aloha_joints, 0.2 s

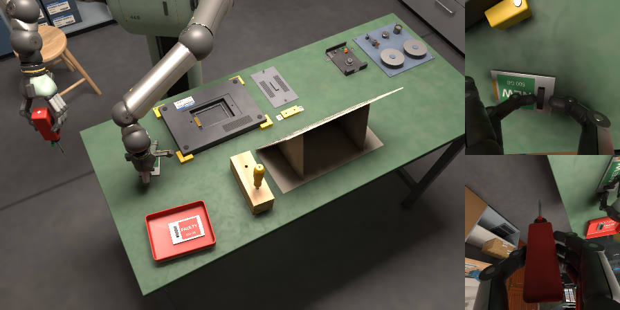R joints 141 37 -125 105 -60 11 58, 638 -198 257, 52 8 -85, -16 99 0, 36, tips 0 -28 144, 23 25 146, 0 26 146, -23 23 146. L joints 106 0 -129 59 -66 40 -21, 624 53 10, -12 -3 -99, 98 15 -13, 17, tips 0 18 128, 23 -103 129, 0 -17 131, -23 -102 129. Torso joints 654. Base. Camera 1273 384 1183, -53 -4 -85, -9 100 1
[1.853, 0.001, -2.249, 1.030, -1.150, 0.701, -0.374, 0.14, 0.000, 0.018, 0.128, 0.023, -0.103, 0.129, 0.000, -0.017, 0.131, -0.023, -0.102, 0.129, 2.459, 0.643, -2.182, 1.826, -1.039, 0.195, 1.009, 0.29, 0.000, -0.028, 0.144, 0.023, 0.025, 0.146, 0.000, 0.026, 0.146, -0.023, 0.023, 0.146, 0.654, 0.000, 0.000, 0.000]

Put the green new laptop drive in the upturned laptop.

[1.850, -0.001, -2.251, 1.028, -1.150, 0.703, -0.375, 0.09, 0.000, 0.014, 0.129, 0.023, -0.103, 0.129, 0.000, -0.012, 0.131, -0.023, -0.103, 0.129, 2.461, 0.643, -2.181, 1.825, -1.040, 0.197, 1.009, 0.17, 0.000, -0.006, 0.137, 0.023, 0.012, 0.143, 0.000, 0.012, 0.142, -0.023, 0.013, 0.143, 0.654, 0.000, 0.000, 0.000]
